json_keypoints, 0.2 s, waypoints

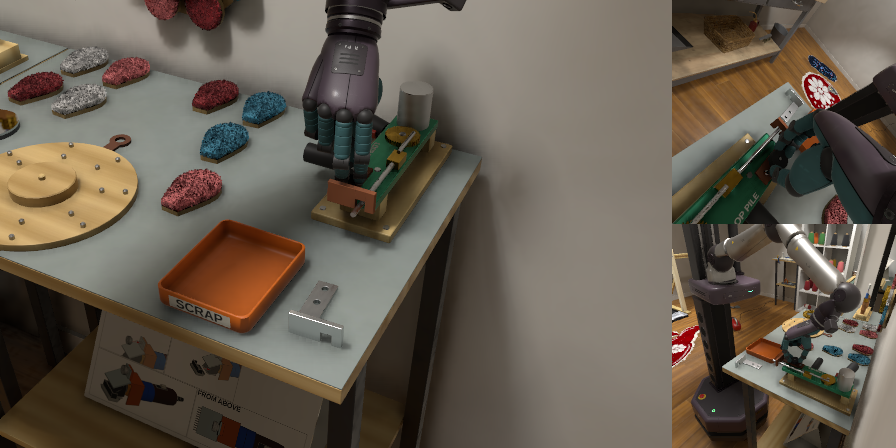R 600 -79 76, 0 0 -100, -87 -50 0, 17, tips 16 31 124, 23 64 125, 5 62 124, -10 40 61, -21 39 55. Base. Camera 24 -483 519, 64 48 -60, 62 -79 4
{"arm": {"points": [599.6, -79.4, 195.9, 615.9, -69.6, 76.0, 583.5, -88.2, 75.9], "thumb": [15.9, 30.6, 124.0], "index": [23.2, 63.7, 125.1], "middle": [5.4, 62.2, 124.3], "ring": [-9.7, 40.1, 61.4], "little": [-20.6, 39.4, 55.4]}, "base": [0.0, 0.0, 0.000]}

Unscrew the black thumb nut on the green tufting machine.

{"arm": {"points": [600.3, -79.6, 196.4, 606.3, -69.8, 76.4, 593.8, -88.6, 76.4], "thumb": [16.9, 52.7, 115.9], "index": [22.1, 51.9, 121.2], "middle": [5.3, 53.3, 121.3], "ring": [-9.7, 40.1, 58.4], "little": [-20.6, 39.4, 53.4]}, "base": [-0.1, 0.0, 0.000]}
